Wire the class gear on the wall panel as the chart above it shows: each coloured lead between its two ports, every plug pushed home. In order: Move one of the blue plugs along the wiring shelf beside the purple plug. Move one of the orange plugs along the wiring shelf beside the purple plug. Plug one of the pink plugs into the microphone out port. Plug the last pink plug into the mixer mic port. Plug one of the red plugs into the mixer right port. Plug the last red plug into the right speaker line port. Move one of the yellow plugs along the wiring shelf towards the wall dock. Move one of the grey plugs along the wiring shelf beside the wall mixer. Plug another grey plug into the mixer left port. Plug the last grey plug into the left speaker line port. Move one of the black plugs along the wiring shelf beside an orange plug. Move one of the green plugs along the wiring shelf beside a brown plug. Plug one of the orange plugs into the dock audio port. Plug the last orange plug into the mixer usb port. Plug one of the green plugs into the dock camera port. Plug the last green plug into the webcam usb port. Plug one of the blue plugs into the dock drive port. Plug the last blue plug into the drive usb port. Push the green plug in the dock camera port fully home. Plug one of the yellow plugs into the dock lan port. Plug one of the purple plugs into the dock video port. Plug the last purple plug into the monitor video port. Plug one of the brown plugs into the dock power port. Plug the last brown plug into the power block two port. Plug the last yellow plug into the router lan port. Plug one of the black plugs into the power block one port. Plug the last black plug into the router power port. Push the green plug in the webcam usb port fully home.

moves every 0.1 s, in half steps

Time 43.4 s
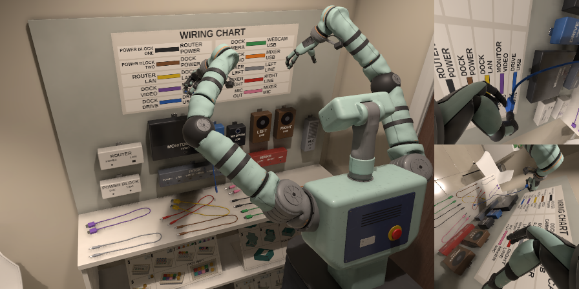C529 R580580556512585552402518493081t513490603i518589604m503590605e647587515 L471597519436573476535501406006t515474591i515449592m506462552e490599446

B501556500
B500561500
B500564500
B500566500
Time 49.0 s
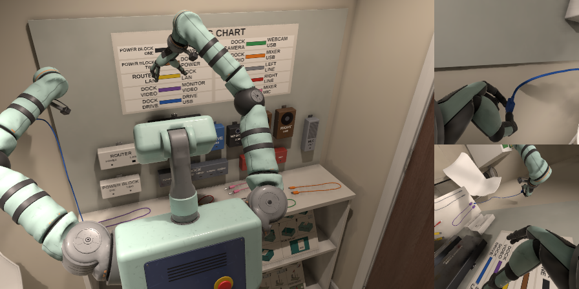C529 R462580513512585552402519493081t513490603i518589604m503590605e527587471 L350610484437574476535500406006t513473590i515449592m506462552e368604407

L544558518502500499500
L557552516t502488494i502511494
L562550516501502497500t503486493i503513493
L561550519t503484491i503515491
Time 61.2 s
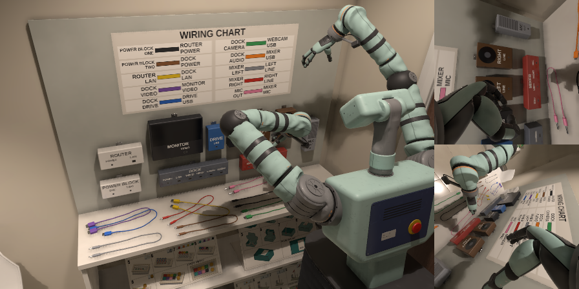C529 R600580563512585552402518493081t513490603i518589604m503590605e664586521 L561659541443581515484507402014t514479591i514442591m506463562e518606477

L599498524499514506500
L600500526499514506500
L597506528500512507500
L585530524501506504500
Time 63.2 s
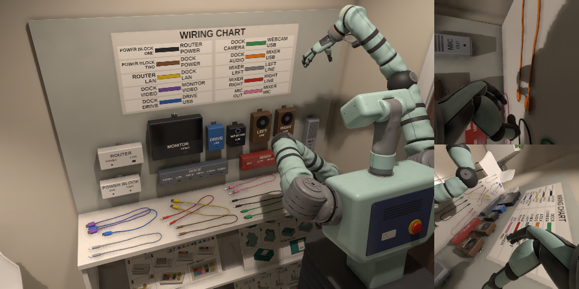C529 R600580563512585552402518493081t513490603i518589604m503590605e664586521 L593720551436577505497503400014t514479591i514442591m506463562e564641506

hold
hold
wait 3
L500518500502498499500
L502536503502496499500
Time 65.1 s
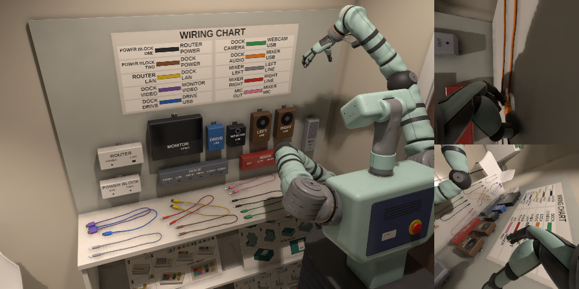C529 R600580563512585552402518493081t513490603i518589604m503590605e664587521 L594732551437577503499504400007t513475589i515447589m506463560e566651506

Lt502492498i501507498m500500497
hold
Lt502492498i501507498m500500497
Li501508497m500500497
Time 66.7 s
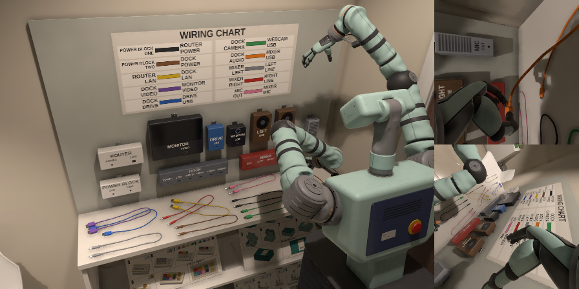C529 R600580563512585552402518493081t513490603i518589604m503590605e664587521 L594701551437578504499504400005t514473590i517449591m506462552e561628505

Lt503482489
Lt503486492i502513492m500500499
Lt502490495i501509495
hold
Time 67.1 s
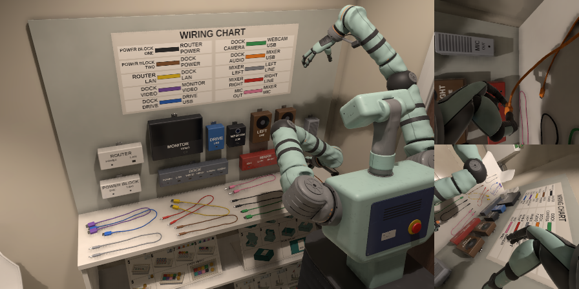C529 R600580563512585552402518493081t513490603i518589604m503590605e664587521 L594701551437577503499503400005t514473591i515449591m506462552e561628505

hold
L493462500501504502500
L486428500501508504500
L481410501499508506500
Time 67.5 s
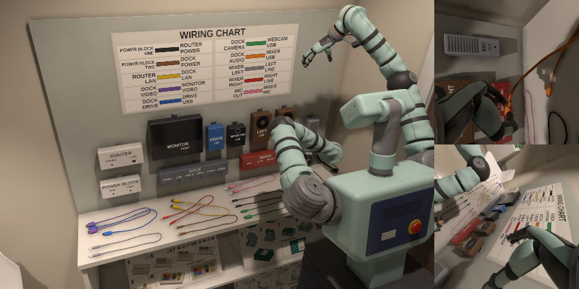C529 R600580563512585552402518493081t513490603i518589604m503590605e664587521 L593696552436577505497504400005t514473590i515449591m506462552e559622503

L480400502497510507500t502488494i502511494m500500501
L480398502498510508500t502486492i503513492
L480398502498510508500t502483491i503515491
L478398503499510506500t503481489i504516490
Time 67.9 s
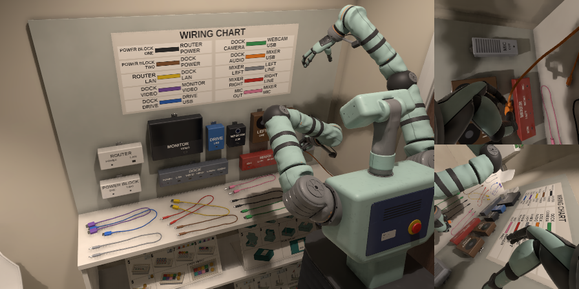C529 R600580563512585552402518493081t513490603i518589604m503590605e664587521 L588672553432573510488502401005t514473590i515449591m506462552e552610497

L478400503499510506500t503480487i504518488
L478400503498510508500t503479487i504519487
L476400504500508510500
L473400506501506509500
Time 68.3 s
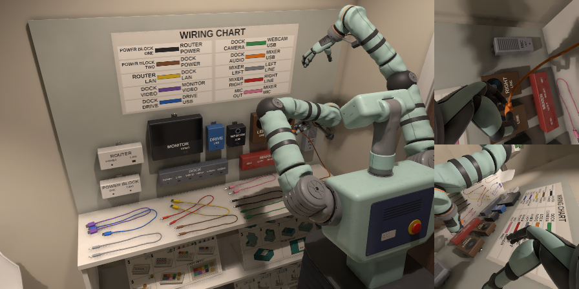C529 R600580563512585552402518493081t513490603i518589604m503590605e664587521 L583650554429569514480500402005t514473591i515449591m506462552e545601490

L470402509502506511500
L467404513502504511500
L466404514502504511500
L466404511504504512500
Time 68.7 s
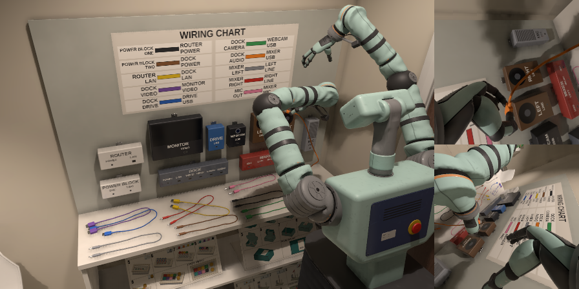C529 R600580563512585552402518493081t513490603i518589604m503590605e664587521 L577631557426565517477500403005t514473591i515449591m506462552e542596485

L467404508504504512500
L469402504504502509500
L470402499503500508500
L465406492
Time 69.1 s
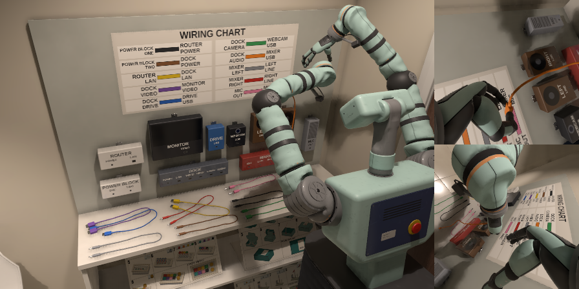C529 R600580563512585552402518493081t513490603i518589604m503590605e664587521 L568607559421558520475500403005t514473591i515449591m506462552e541592481

L456416482502496503500
L437446468503490501500
L418476459501486497500
L408490454498484494500
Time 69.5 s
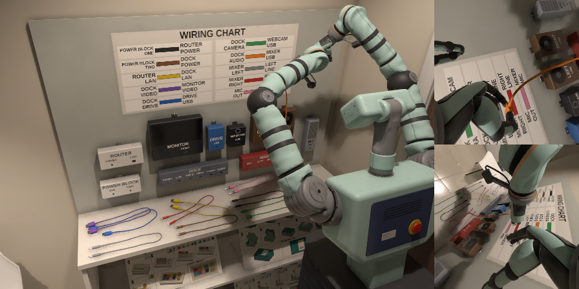C529 R600580563512585552402518493081t513490603i518589604m503590605e664587521 L555595554420558516481500402005t514473591i515449591m506462552e534589474

L407496453499482491500
L408500454499480491500
L410500457500478493500
L410500460500478493500
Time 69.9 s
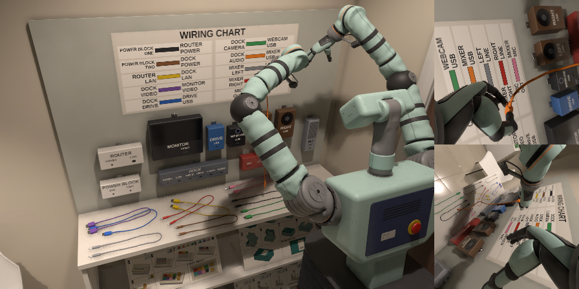C529 R600580563512585552402518493081t513490603i518589604m503590605e664587521 L536596545422563506493501400005t514473591i515449591m506462552e522590465

L408500461502476492500
L408500461502474492500t503480487i504517488
L408500461499474491500i504518488
L408500461499474491500t503479486i504519487
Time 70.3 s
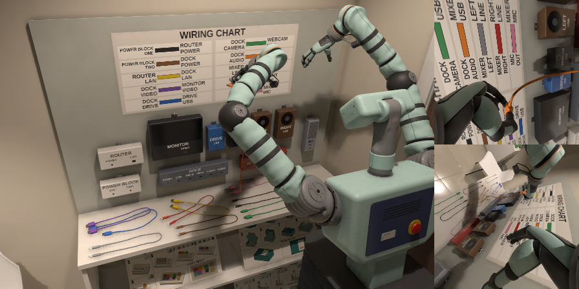C529 R600580563512585552402518493081t513490603i518589604m503590605e664587521 L515596536427568493511502401005t514473591i515449591m506462552e514593457

L412502464502474492500t502481488i504517489
L424500467501478494500t503479486i504519487
L439498471501482494500
L454498478501486497500
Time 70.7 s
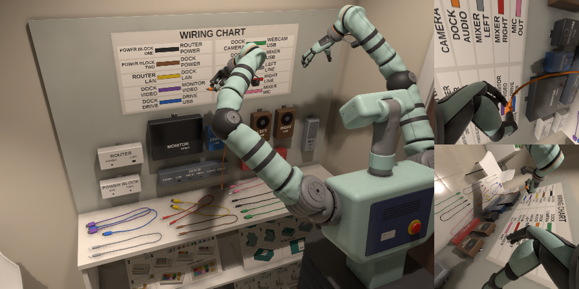C529 R599580563512585552402519493081t513490603i518589604m503590605e664587521 L495597528434573480530500405005t514473591i515449591m506462552e509596452

L467498484501490497500t503481488i504518488
L484498491t502483490i503516490
Lt501487493i502512493m500500499
Lt501490495i502509495
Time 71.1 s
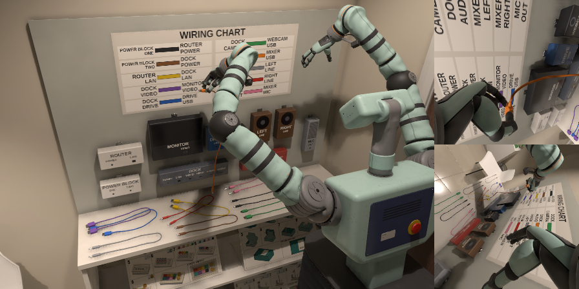C529 R599580563512585552402519493081t513490603i518589604m503590605e664587521 L490598526436574477534500406005t513473591i515449591m506462552e508597451

hold
hold
hold
L505496497
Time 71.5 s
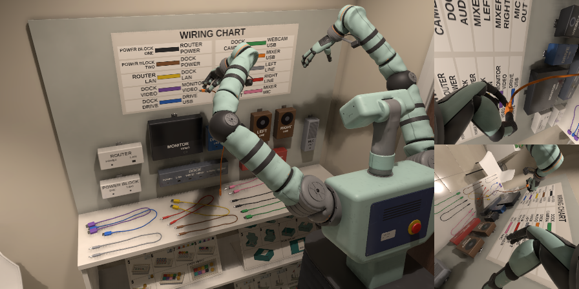C529 R600580563512585552402519493081t513490603i518589604m503590605e664587521 L490598526436573477534500406005t513473590i516449592m506462552e508597451

L506496498
L506496498
hold
hold
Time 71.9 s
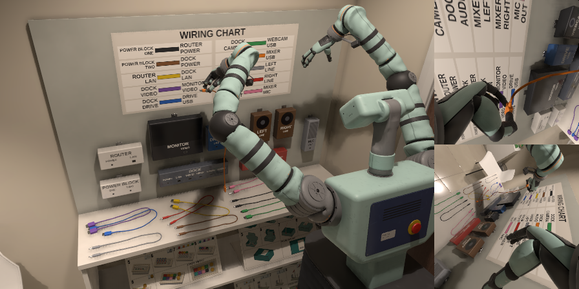C529 R600580563512585552402519493081t513490603i518589604m503590605e664587521 L491598526436573477534500406005t513473590i516449592m506462552e508597451

hold
B500503500
B500509500
B500516500
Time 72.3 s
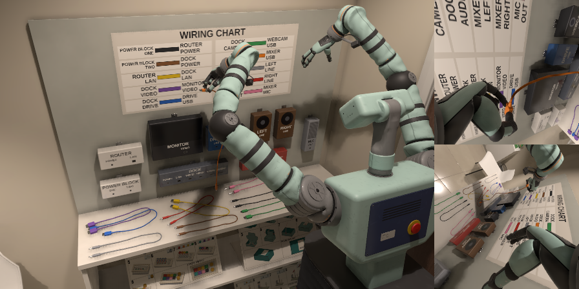C529 R599580562512585552402518493081t513490603i518589604m503590605e662587520 L490597526436573477534500406005t513473590i516449592m506462552e507597450

B500524500
B501531499
B501538499
B500544500
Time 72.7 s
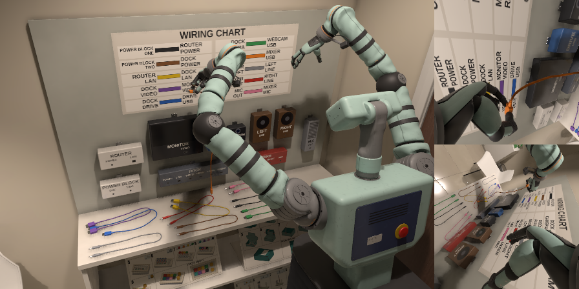C529 R586580558512585552402518493081t513490603i518589604m503590605e650587516 L477598522436573477534500406005t513473590i516449592m506462552e494597446

B500550500
B501555499
B501559499
B501563499
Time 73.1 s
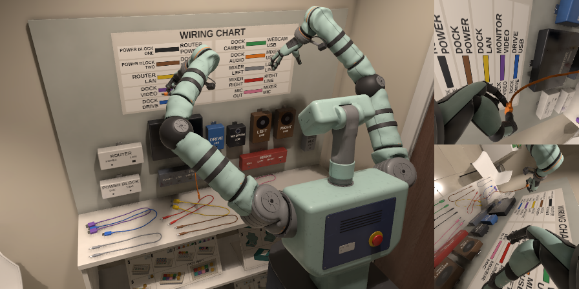C529 R567580551512585552402518493081t513490603i518589604m503590605e628587508 L458597515436573477534500406005t513473590i516449592m506462552e472597438

B501566499
B501568499
B501570500
B501571499
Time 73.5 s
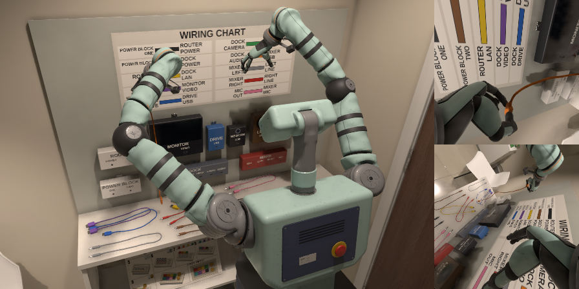C529 R535580540512585552402518493081t513490603i518589604m503590605e599587498 L426598504436573477534500406005t513473590i516449592m506462552e443597429

B501570499
B500569499
B500567499
B501565499
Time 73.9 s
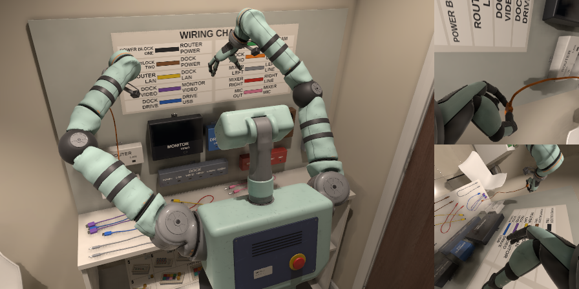C529 R506580530513585552402519494081t513490603i518589604m503590605e571587487 L397598494436574477533500406005t513473590i516449592m506462552e415597419

B501562500
B501557500
B501552499
B501547499
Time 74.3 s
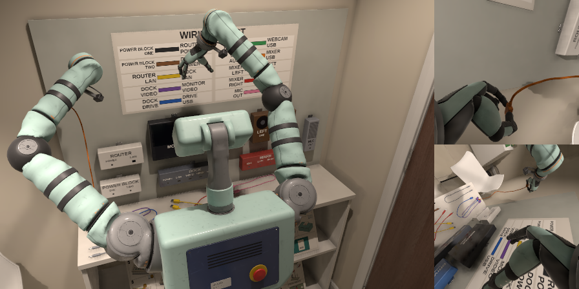C529 R484580522513585552402519494081t513490603i518589604m503590605e547587479 L375598487436574478533500406005t513473590i516449592m506462552e390597411

B500542500
B500535500
B500528499
B500521499
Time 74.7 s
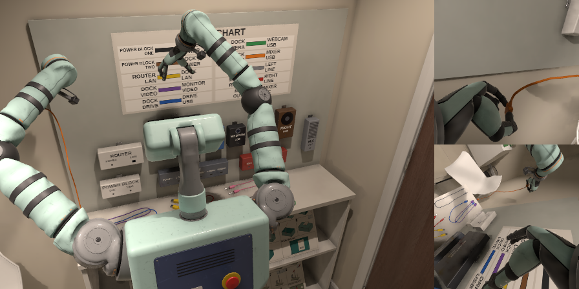C529 R467580516513585552402519494081t513490603i518589604m503590605e532587474 L358598481436574478533500406005t513473590i516449592m506462552e375597406

B500513500
B501506500
hold
hold
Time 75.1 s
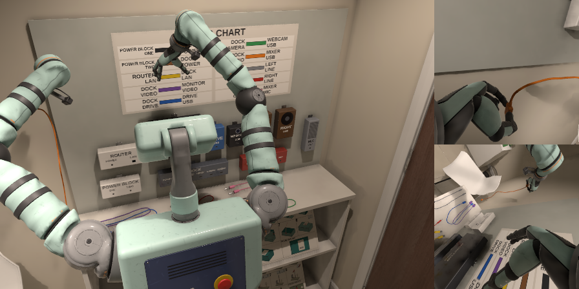C529 R464580515513585552402519494081t513490603i518589604m503590605e529587473 L355598480436573478533500406005t513473590i516449592m506462552e372597405

hold
hold
hold
hold
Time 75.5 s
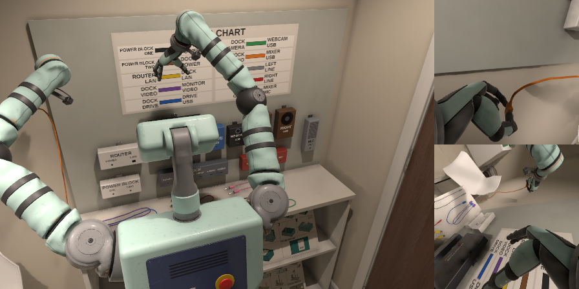C529 R464580515513585552402519494081t513490603i518589604m503590605e528587473 L355598480436574478533500406005t513473590i516449592m506462552e372597405

hold
hold
hold
hold
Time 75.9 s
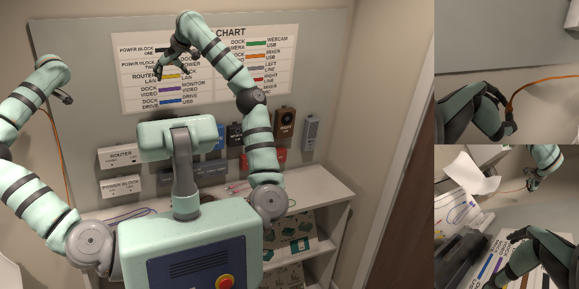C529 R464580515513585551402519494081t513490603i518589604m503590605e528587473 L355598481436573478533500406005t513473590i516449592m506462552e372597405

hold
hold
hold
hold
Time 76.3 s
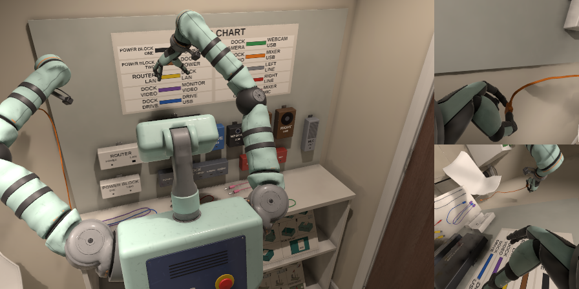C529 R464580515513585552402519494081t513490603i518589604m503590605e528587473 L355598480436573478533500406005t513473590i516449592m506462552e372597405

hold
hold
hold
hold
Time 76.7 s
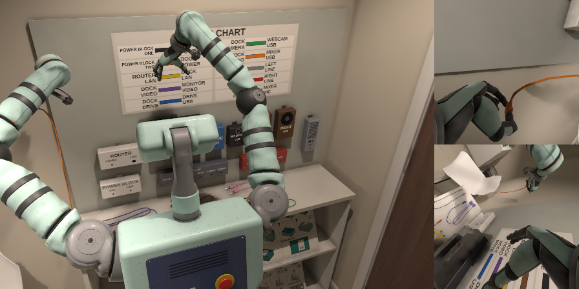C529 R464580515513585552402519494081t513490603i518589604m503590605e528587473 L355598480436573478533500406005t513473590i516449592m506462552e372597405

hold
hold
hold
hold
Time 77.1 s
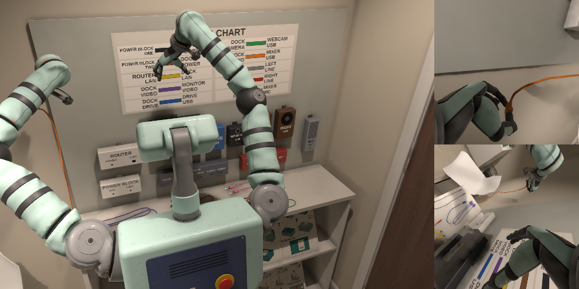C529 R464580515513585552402519494081t513490603i518589604m503590605e528587473 L355598480436573478533500406005t513473590i516449592m506462552e372597405

hold
hold
Lt503491495m500500501
hold
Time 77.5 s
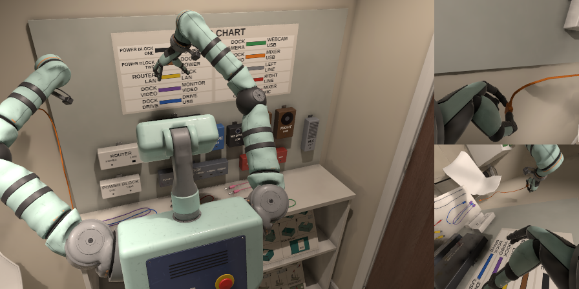C529 R464580515513585552402519494081t513490603i518589604m503590605e528587473 L355598480436573478533500406005t513473590i516449591m506462552e372597405

hold
hold
hold
hold
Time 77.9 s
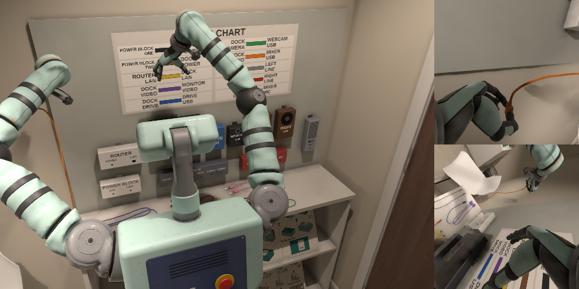C529 R464580515513585552402519494081t513490603i518589604m503590605e528587473 L355598480436573478533500406006t515473590i516449591m506462552e372597405

hold
hold
hold
hold
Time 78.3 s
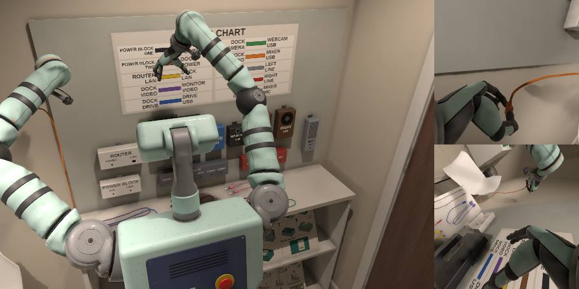C529 R464580515513585552402519494081t513490603i518589604m503590605e528587473 L355598480436573478533500406006t515473590i516449591m506462552e372597405

hold
hold
L504516512
L507538524502498499500
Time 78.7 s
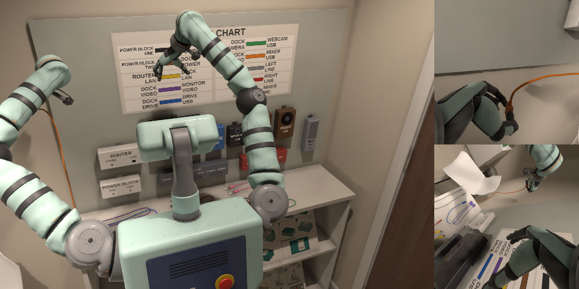C529 R464580515513585552402519494081t513490603i518589604m503590605e528587473 L355599482436573478533500406006t515473590i516449591m506462552e371598406

L513554530
L523562530501498497500t500489495i501510494
L537564526
L550562519t501487494i503512493
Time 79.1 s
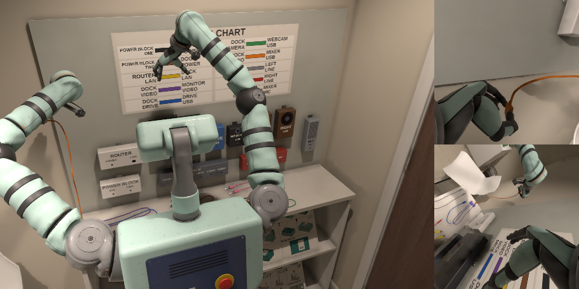C529 R464580516513585551402519494081t513490603i518589604m503590605e528587473 L358612488437574477535500406006t514473590i515449591m506462552e371601410

L559558518501500497500t502485492i503514491
L561554519t502483491i502516490
L561552519502500496500t503481489i498516488
L563554517t504480488i501519487
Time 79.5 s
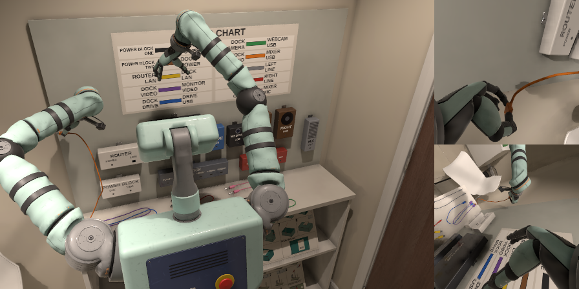C529 R464580515513585552402519494081t513490603i518589604m503590605e528587473 L371625492438575477535500406005t512473590i517449591m506462552e373601415

L561556514502502496500i503519486
L558558511
L557558509499502496500
L556558508499502496500
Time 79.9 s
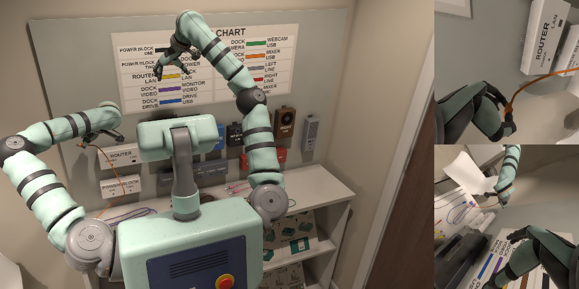C529 R464580515513585552402519494081t513490603i518589604m503590605e528587473 L385640496440577478534500406005t512473591i515449591m506462552e377603422

L557560505502502496500t506479487
L556564503502504496500
L548566496
L539568486501500497500
